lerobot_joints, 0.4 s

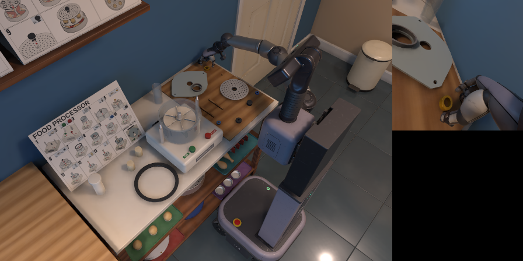R joints 100 38 61 51 -51 -45 -30, 671 -238 43, 0 0 -100, 87 50 0, 34, tips 12 8 105, 13 72 106, 5 36 69, -8 34 55. Torso joints 628. Base. Camera -237 811 1257, 42 -44 -80, -72 -69 0
{"j1.pos": 100.3, "j2.pos": 38.3, "j3.pos": 61.2, "j4.pos": 51.1, "j5.pos": -50.9, "j6.pos": -44.6, "j7.pos": -30.4, "grip.pos": 42, "thumb_x.pos": 12.2, "thumb_y.pos": 8.0, "thumb_z.pos": 105.3, "index_x.pos": 13.3, "index_y.pos": 72.5, "index_z.pos": 106.4, "middle_x.pos": 5.0, "middle_y.pos": 35.9, "middle_z.pos": 68.8, "ring_x.pos": -8.3, "ring_y.pos": 34.1, "ring_z.pos": 55.2, "t1.pos": 628.4, "forward.pos": 0.0, "left.pos": 0.0, "turn_left.pos": 0.0}

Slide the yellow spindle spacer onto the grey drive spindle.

{"j1.pos": 100.3, "j2.pos": 38.3, "j3.pos": 61.2, "j4.pos": 51.0, "j5.pos": -50.9, "j6.pos": -44.6, "j7.pos": -30.5, "grip.pos": 100, "thumb_x.pos": 12.2, "thumb_y.pos": -10.0, "thumb_z.pos": 103.3, "index_x.pos": 19.8, "index_y.pos": 89.6, "index_z.pos": 104.5, "middle_x.pos": 5.1, "middle_y.pos": 85.8, "middle_z.pos": 104.2, "ring_x.pos": -8.4, "ring_y.pos": 34.2, "ring_z.pos": 54.8, "t1.pos": 628.4, "forward.pos": 0.0, "left.pos": 0.0, "turn_left.pos": 0.0}
